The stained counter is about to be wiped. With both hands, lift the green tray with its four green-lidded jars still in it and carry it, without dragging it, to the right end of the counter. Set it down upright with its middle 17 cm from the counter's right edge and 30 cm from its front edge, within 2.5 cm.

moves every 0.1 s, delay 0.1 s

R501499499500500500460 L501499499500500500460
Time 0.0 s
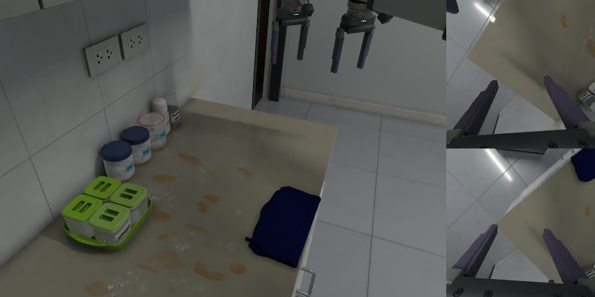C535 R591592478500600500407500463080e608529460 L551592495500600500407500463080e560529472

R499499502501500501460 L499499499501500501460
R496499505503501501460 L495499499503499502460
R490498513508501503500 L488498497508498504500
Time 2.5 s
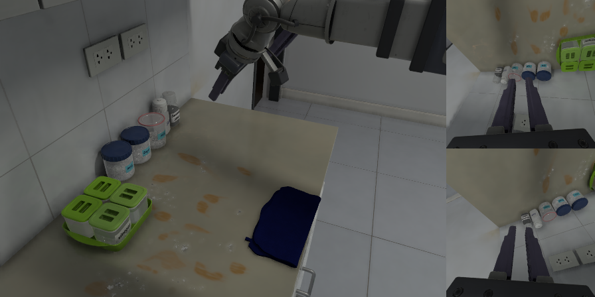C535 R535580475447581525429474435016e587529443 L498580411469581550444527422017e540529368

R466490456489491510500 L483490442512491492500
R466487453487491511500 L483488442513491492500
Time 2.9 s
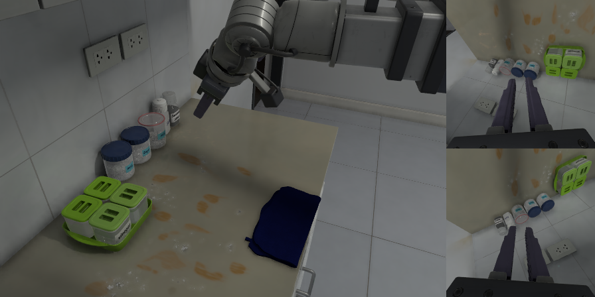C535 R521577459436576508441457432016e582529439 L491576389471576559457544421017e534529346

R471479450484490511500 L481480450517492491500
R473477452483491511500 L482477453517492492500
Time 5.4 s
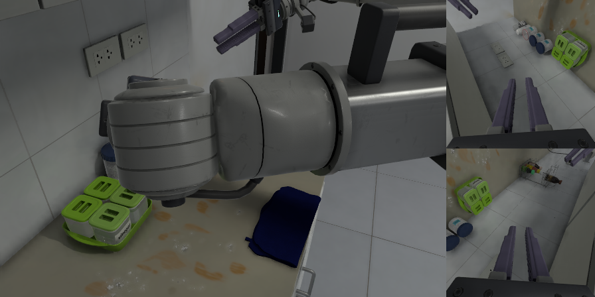C535 R500555416420541456478412458016e571529431 L473555347470540586488588455017e517529299

R501516501e500518501 L501516501e500518500
R501519500e500521500 L501519501e500521500
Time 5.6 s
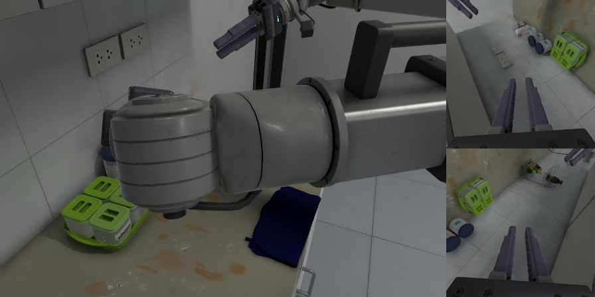C535 R500558416420541456478412458016e571532431 L473558347470540586488588455017e517532299

R501523500e499523500 L501523501e500523500
R501526500e499525500 L501526500e500525501
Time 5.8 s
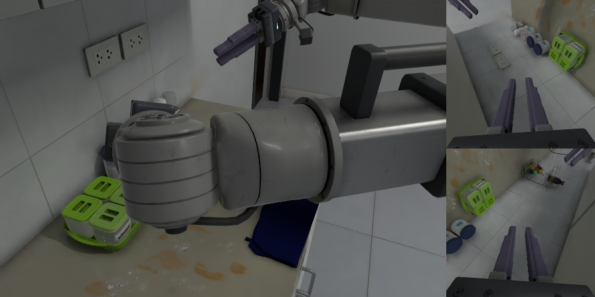C535 R500562416420541456478412458016e571535431 L473562347470540586488588455017e517535299

R501530501e498526500 L501530500e500526501
R501530501e498526500 L501530500e500526501
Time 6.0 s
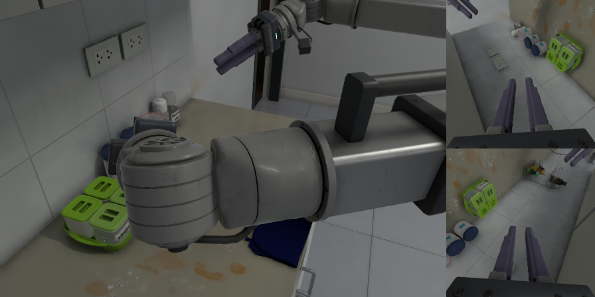C535 R500566416420541456478412458016e571540431 L473566347470541586488588454017e517540299

R501529500499500501500e498526500 L501528501e500526501
R501527500e499525500 L501527501e500525501
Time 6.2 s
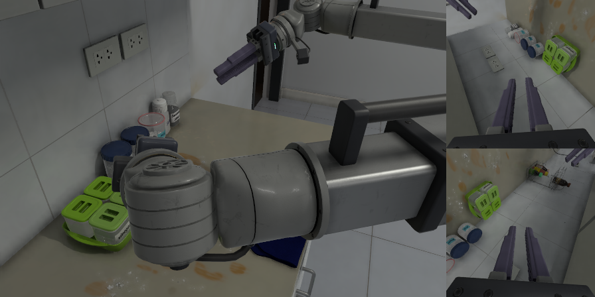C535 R500573416420542457477413457016e571545431 L473573347470542586489588453017e517545299

R501528500e499526500 L501528501e500526501
R501527501e499525500 L501527501e500525500
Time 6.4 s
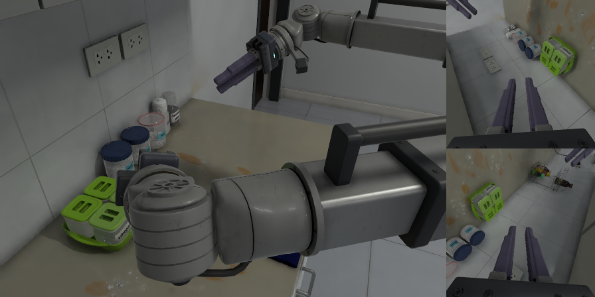C535 R500578416420542456477412457016e571550431 L473578347470542586489588453017e517550299

R501527501e499526500 L501526501e500526500
R501526501e499525501 L501526500e500525500
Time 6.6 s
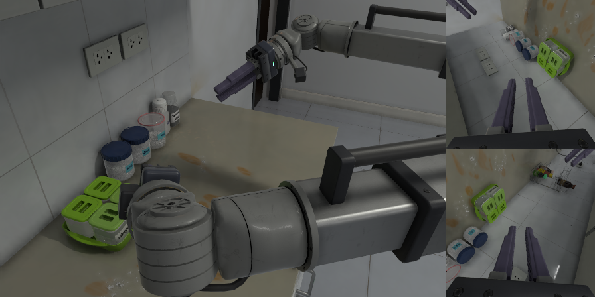C535 R500583416420542456477412457016e571555431 L473583347470542586489588453017e517555299

R501527501e499525500 L501526500e500525500
R501527501e499526500 L501527500e500526500
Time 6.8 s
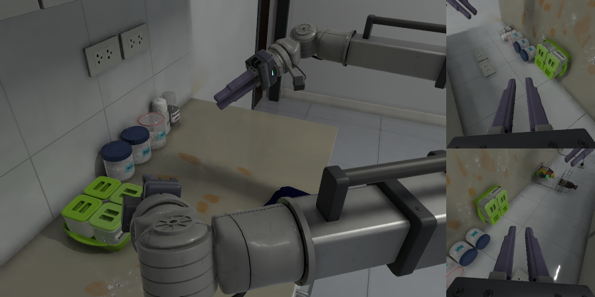C535 R500588416420542456477412457016e571560431 L473588347470542586489588453017e517560299

R501528500e499526500 L501527501e500526500
R501528500e499526500 L501527501e500526500
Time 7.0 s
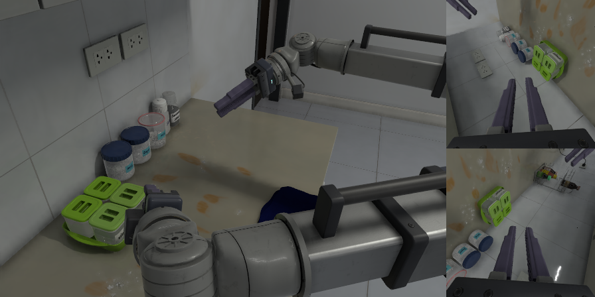C535 R500593416420542456477412457016e571565431 L473593347470542586489588453017e517565299

R501528500e499526500 L501528501e500526500
R501528501e499525500 L501528500e500525500
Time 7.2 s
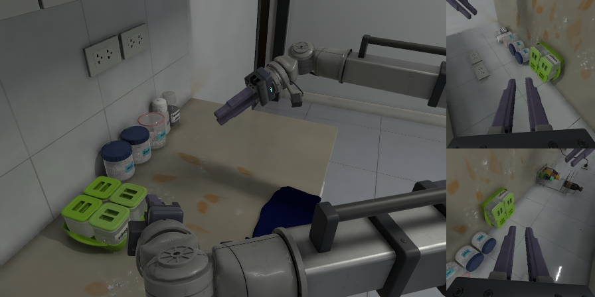C535 R500598416420542456477413457016e571570431 L473598347470542586489588453017e517570299

R501526501e499525500 L501526500e500525500
R501527501e499526500 L501526500e500526500
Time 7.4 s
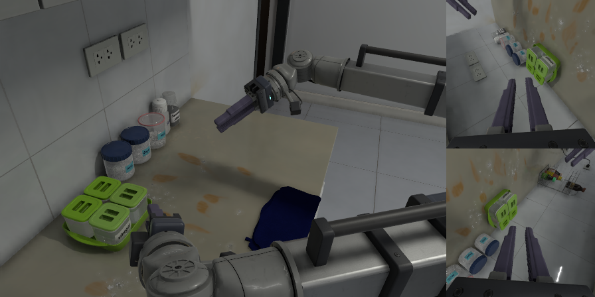C535 R500602416420542456477413457016e571575431 L473602347470542586489588453017e517575299

R501527500e499526500 L501527500e500526500
R501528500e499526500 L501527501e500526500
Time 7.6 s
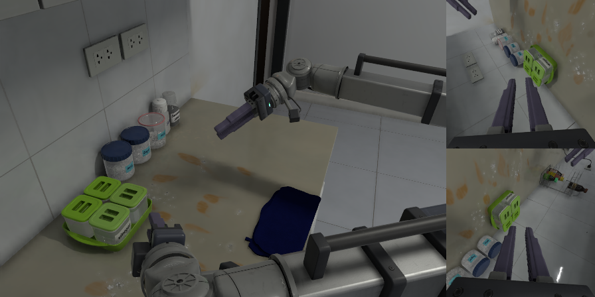C535 R500608416420542456477412457016e571580431 L473608347470542586489588453017e517580299

R501528500e499525500 L501527501e500525500
R501527501e499526500 L501527501e500526500
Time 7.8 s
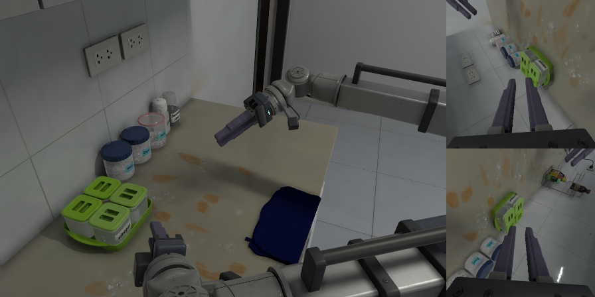C535 R500613416420542456477412457016e571585431 L473613347470542586489588453017e517585299

R501527501e499525500 L501526500e500525500
R501528501e499526500 L501527500e500526500
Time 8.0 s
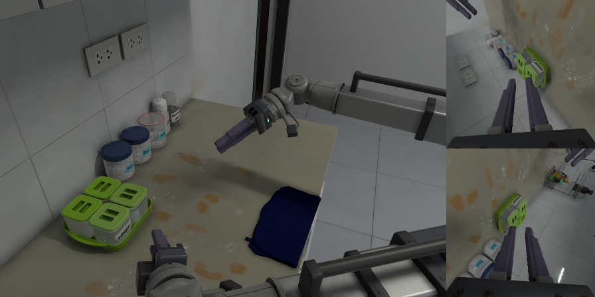C535 R500618416420542456477412457016e571590431 L473618347470542586489588453017e517590299

R501528500e499526500 L501527500e500526500
R501528500e499526500 L501527501e500526500
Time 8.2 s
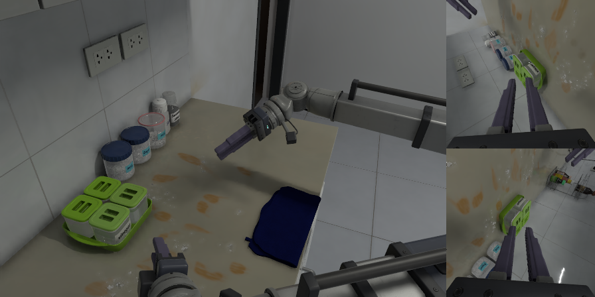C535 R500622416420542456477413457016e571595431 L473622347470542586489588453017e517595299

R501527500e499525500 L501527501e500525500
R501527501e499526500 L501527501e500526500
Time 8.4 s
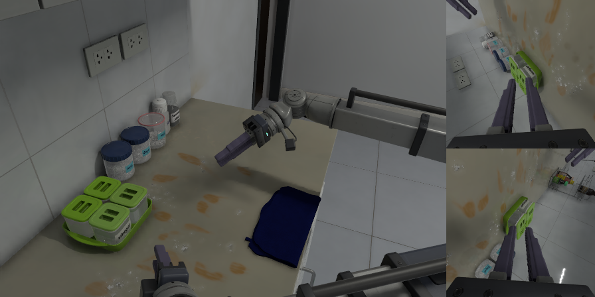C535 R500628416421542456477413457016e571600431 L474628347470542586489588453017e517600299

R501527501e499525500 L501527500e500525500
R501527501e499526500 L501526500e500526500
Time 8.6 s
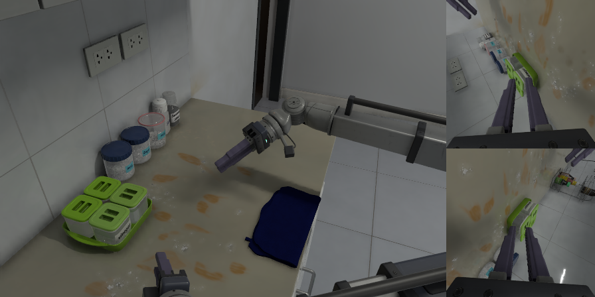C535 R500633416420542456477413457016e571605431 L474633347470542586489588453017e517605299

R500527500e499525500 L501526500e500525500
R500526500e499525500 L501526500e500525500
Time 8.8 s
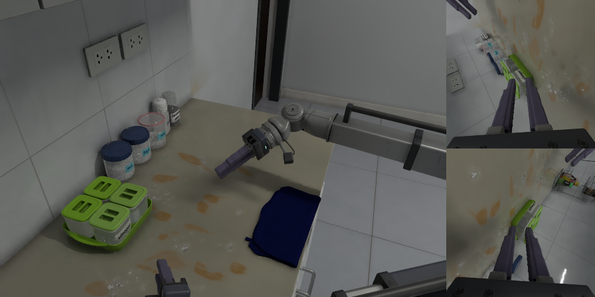C535 R500638416420542456477412457016e571610431 L474638347470542586488588453017e517610299

R501525500e499526500 L500525500e500526500
R501523500e501526501 L500522500e500526499
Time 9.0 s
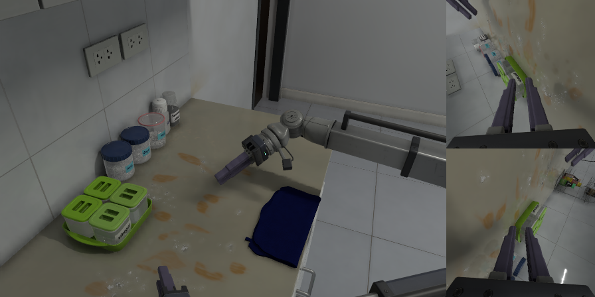C535 R500642416420542456477412457016e571615431 L474641347470542586488588453017e517615299

R501519501e501523501 L501519501e500523499
R501515501e500517501 L501514501e501517500
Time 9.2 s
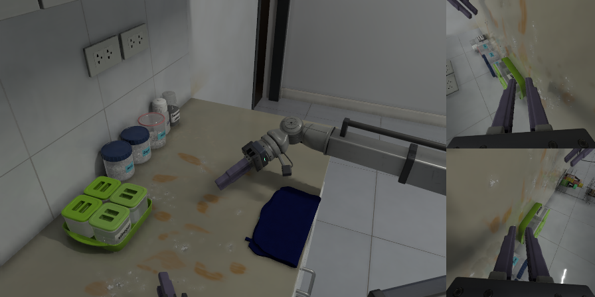C535 R500647416420541456478412458016e571620431 L473647347470540586488588455017e517620299

R501509501e500511501 L501509501e500511500
R501505500e499506500 L501505500e500506500
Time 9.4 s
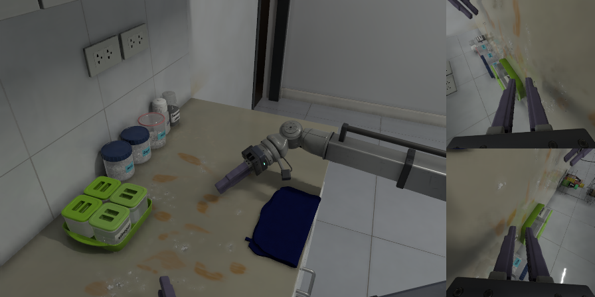C535 R500650416420540456478412458016e571624431 L474650347470540586488588455017e517624299

hold
hold
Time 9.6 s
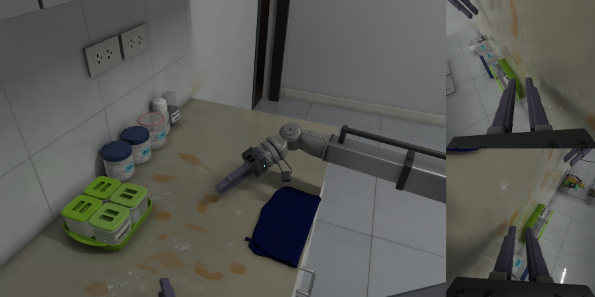C535 R500651416420540456479412458016e572625431 L474651347470540586488588455017e517625299

hold
R494499502 L493498502
R485500505 L484499505
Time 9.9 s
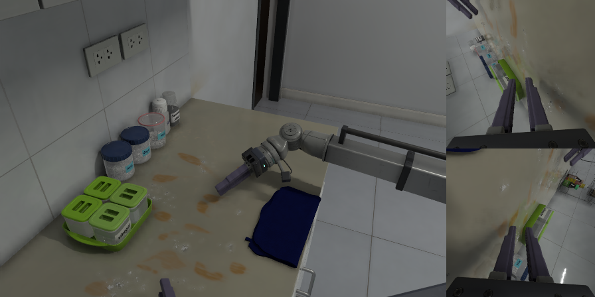C535 R500651416420540456478412458016e571626431 L474651347470540586488588455017e517626299

R468500511501500500500 L467500510499500500500
R453501516 L453501514
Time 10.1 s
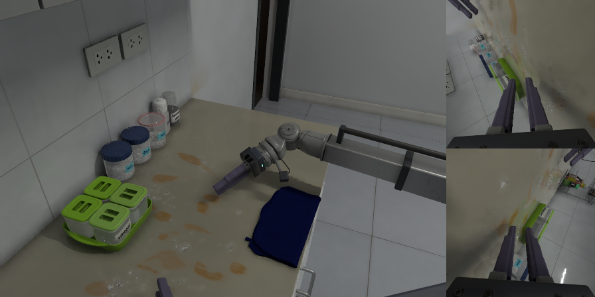C535 R498651417420541456478412458016e569626432 L471651348470540586488588455017e515626299

R443501518501499500500 L443501516498500501500
R441501519501500499500 L440501517
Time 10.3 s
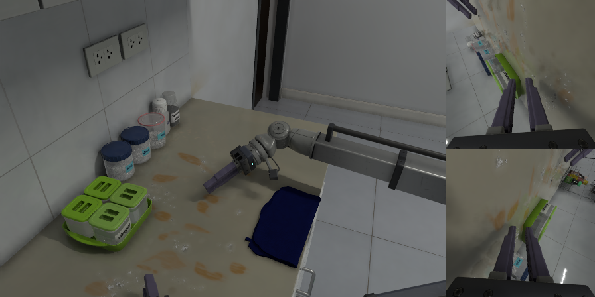C535 R490651420420541456478412457016e561626434 L463651350470541586488588454017e507626301

R448501518 L446500515
R457500515501500500500 L455499513
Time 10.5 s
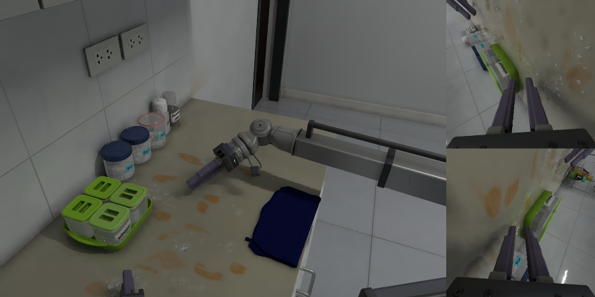C535 R478652423420542456478413457016e550626438 L451652353470542586487587453017e495626304

R471499510 L470499509499499501500
R482498506 L482498506
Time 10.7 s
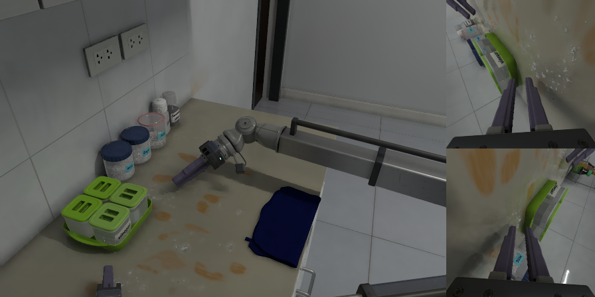C535 R471652426421542456477413456016e541626442 L444652355470542586487587453017e486626306

R493498502 L493498502
L498497500500500500500
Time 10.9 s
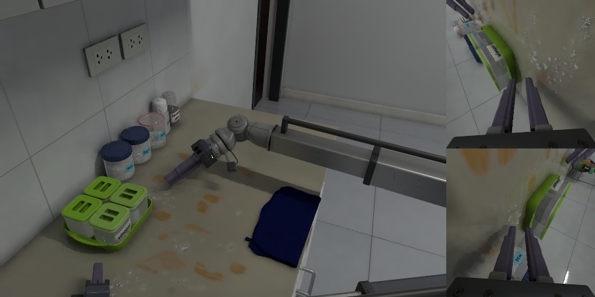C535 R465652427421542456478413456016e537626443 L438653357469542585487587452017e482626307

hold
L501498500
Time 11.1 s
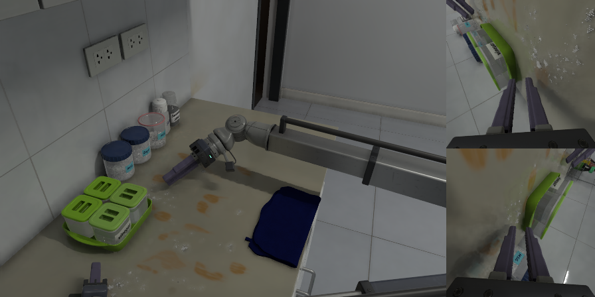C535 R464652428421542456478413456016e536626443 L437652357469542585487587452017e482626307

hold
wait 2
L501498499
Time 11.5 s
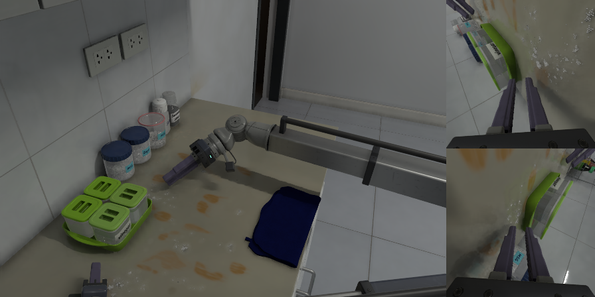C535 R464652428421542456478413456016e536626443 L437652357469542585487587452017e482626307

R501498501
hold
hold
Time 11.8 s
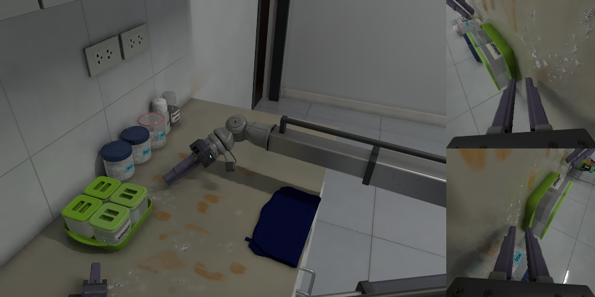C535 R464652428421542456478413456016e536626443 L437652357469542585487587452017e482626307

hold
R495498498500502501500 L497497506500499501500
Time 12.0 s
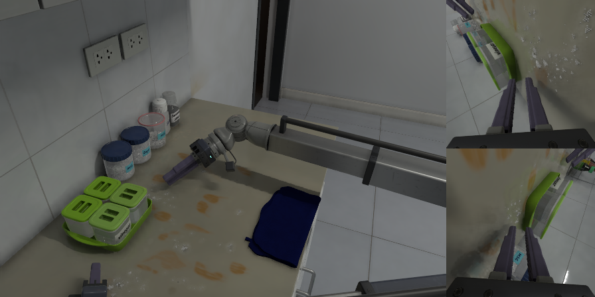C535 R464652428421542456478413456016e536626443 L437652357469542585487587452017e482626307

R488497496501504501500 L493496513500497502500
R478497492502506502500 L489495522500495503500
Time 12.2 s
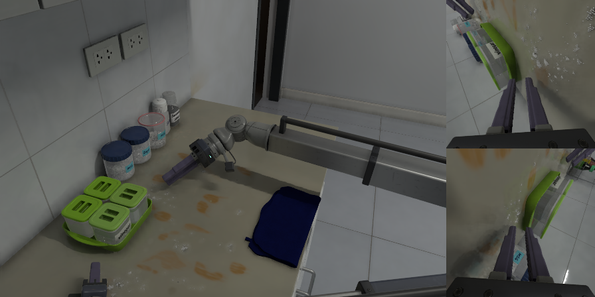C535 R463652427420542457478413456016e536626443 L437652358468542585487587452017e482626307

R473497491503507502500 L487495528500494504500
R472498488505507502500 L488497529499493505500
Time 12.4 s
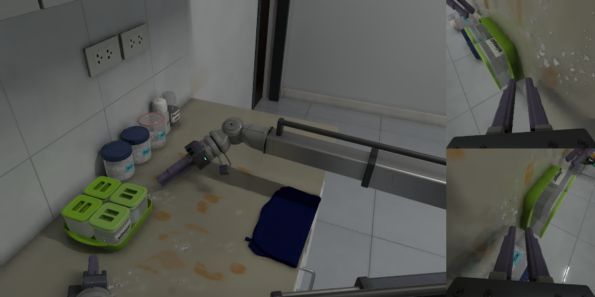C535 R459652426418541461477413456016e534626440 L434652363465541584487587452017e482626311

R473499487506507502500 L489498529497493505500
R477501489507506501500 L491501525496494505500
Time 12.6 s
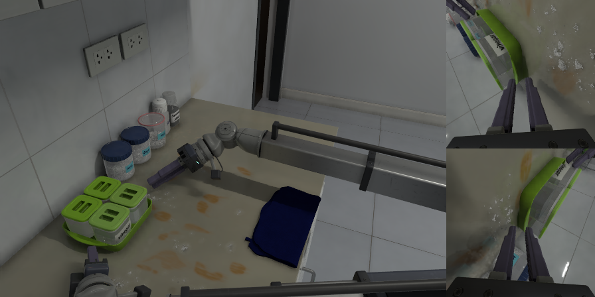C535 R453652424415542466476414454016e530626435 L432652368460541582486586450017e482626316

R480503490507505500500 L492502522495495505500
R485503493506503500500 L494503517495497504500
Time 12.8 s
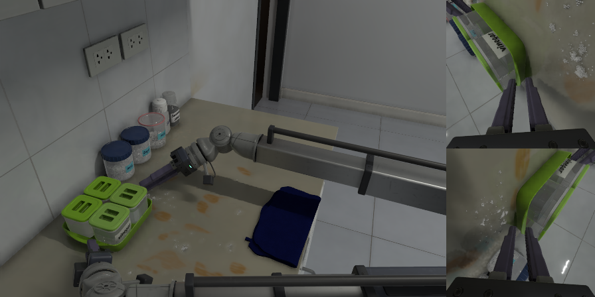C535 R449652422414543472475416451016e526626430 L430652373455542579486584447017e483626322

R488502494505502499500 L495502513496498502500
R493501497 L497501509497499501500
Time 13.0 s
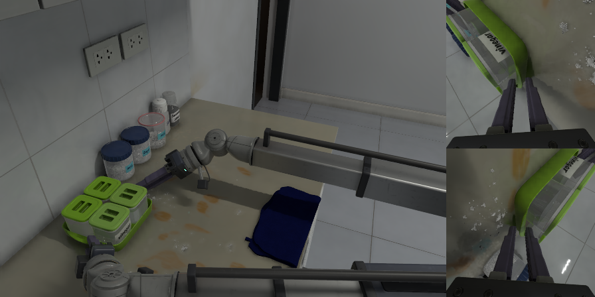C535 R446653420414544475474418448016e523626427 L429653376453543577485582444017e484626326

R496500498502500499494 L498500505498500501494
R499499499 L500499502
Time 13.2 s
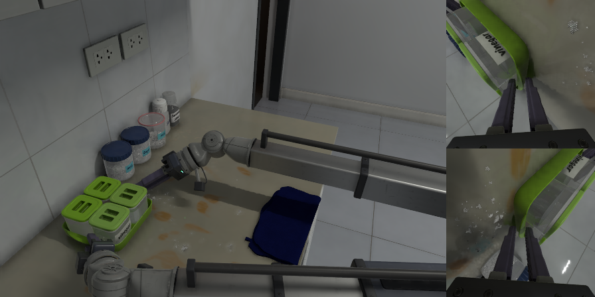C535 R444654420414545476473419447016e522626425 L428654377452544576485581443017e483626329

R499499499 L500499502
hold
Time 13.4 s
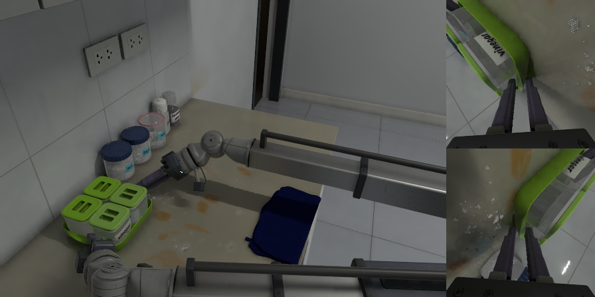C535 R444654419414545476473420447016e521626425 L428654378452545576484580443017e483626329

hold
R501499500500500500497 L501498501500500500496
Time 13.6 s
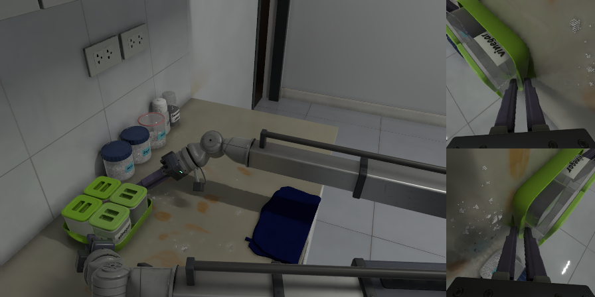C535 R444654419414545476473420447011e521625425 L428654378452545576484580442012e483625330

hold
R501499500500500500497
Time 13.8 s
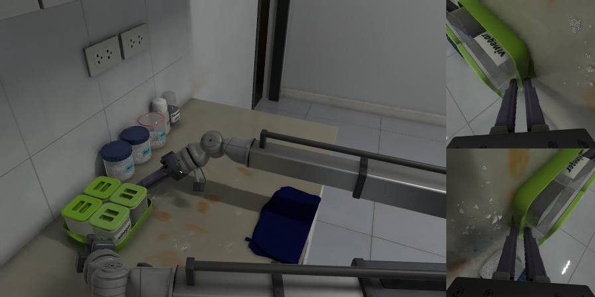C535 R444654419414545476473420447011e521626425 L428654378452545576484580442012e483626330

R501499500501500500497
R501499500501500500497
R501499500501500500497
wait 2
R501497500 L501496501
R501490500e498491500 L501489501e499491500
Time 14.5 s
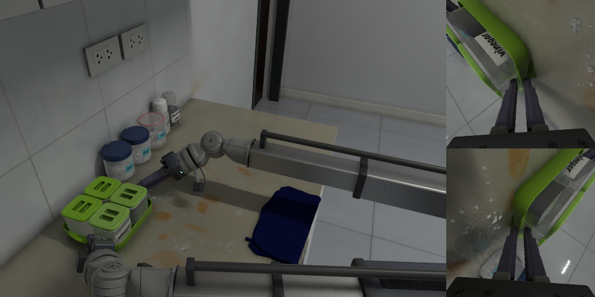C535 R444654419414545476473420447011e521626425 L428654378452545576484580443011e483626330

R500481500e498482500 L501480501e499482500
R501475500e498476500 L501473500e499476500
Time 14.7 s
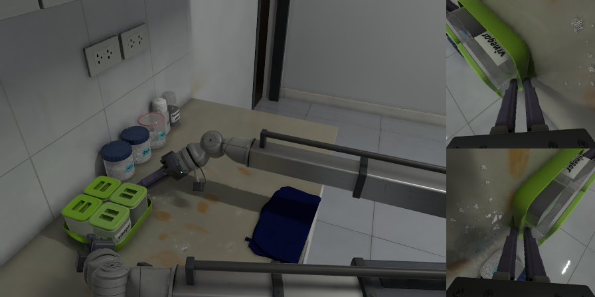C535 R444653419414545476473420447011e521625425 L428653378452545576484580443011e483625330

R501476500e498478499 L501475500e499478500
R501483500e499485499 L501482500e499485500
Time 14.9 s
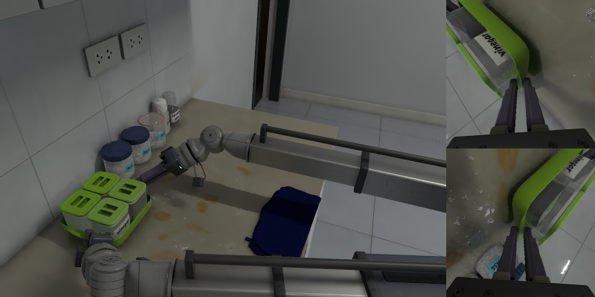C535 R444649419414545476473420447011e521620425 L428649378452545576484580442011e483620330

R501492500500500500500 L501491500
R501497500 L501496500
